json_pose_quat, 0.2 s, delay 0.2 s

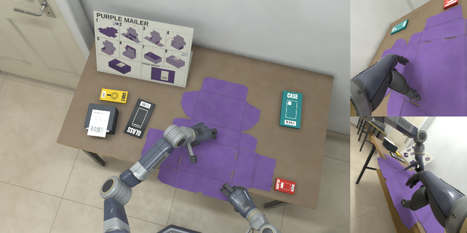R 404 -104 843, 29 35 -89, 57 68 45, 43, tips 15 19 125, 23 77 125, 6 77 125, -10 40 66, -21 39 59. L 601 48 819, 0 -2 -100, -64 77 -1, 96, tips 15 12 123, 24 -105 124, 6 -106 125, -10 -40 66, -21 -39 60. Base. Camera 212 51 2279, 30 9 -95, 26 -97 -1
{"right": {"position": [0.404, -0.104, 0.843], "rotation": [0.077, 0.333, 0.914, 0.221], "gripper": 0.043, "thumb": [0.015, 0.019, 0.125], "index": [0.023, 0.077, 0.125], "middle": [0.006, 0.077, 0.125], "ring": [-0.010, 0.040, 0.066], "little": [-0.021, 0.039, 0.059]}, "left": {"position": [0.601, 0.048, 0.819], "rotation": [0.003, 0.341, -0.940, 0.008], "gripper": 0.096, "thumb": [0.015, 0.012, 0.123], "index": [0.024, -0.105, 0.124], "middle": [0.006, -0.106, 0.125], "ring": [-0.010, -0.040, 0.066], "little": [-0.021, -0.039, 0.060]}, "base": [0.000, 0.000, 0.000]}

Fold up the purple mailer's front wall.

{"right": {"position": [0.384, -0.043, 0.834], "rotation": [0.062, 0.208, 0.935, 0.280], "gripper": 0.047, "thumb": [0.015, 0.016, 0.125], "index": [0.023, 0.078, 0.126], "middle": [0.006, 0.078, 0.126], "little": [-0.021, 0.039, 0.060]}, "left": {"position": [0.613, 0.011, 0.798], "rotation": [-0.005, 0.260, -0.966, 0.014], "index": [0.024, -0.106, 0.124], "ring": [-0.011, -0.040, 0.067], "little": [-0.021, -0.038, 0.060]}}
